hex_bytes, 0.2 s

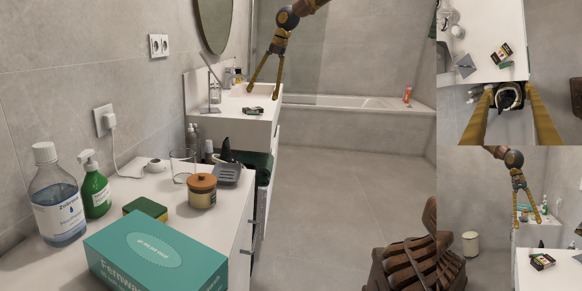R 202 231 1251, -24 96 16, 94 27 -20, 98. Camera 367, 0 37 93, 100 0 0

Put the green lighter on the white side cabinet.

9567A38C56B77896DC4D6
